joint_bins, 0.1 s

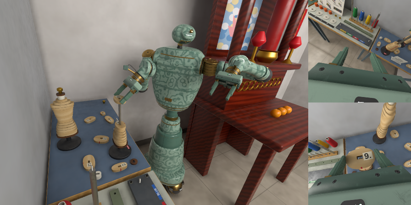R joints 57 -14 -26 81 23 -138 99, 613 -103 1158, 60 -41 -69, -55 -83 1, 83. L joints 83 91 -60 130 100 -70 48, 452 352 1237, 73 -21 -65, -26 -96 1, 67. Torso joints 405. Base. Camera 1206 361 1485, -83 -37 -42, -44 89 8

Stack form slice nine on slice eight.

124 131 125 127 126 134 128 184 128 128 128 128 128 128 128 155 128 128 128 128
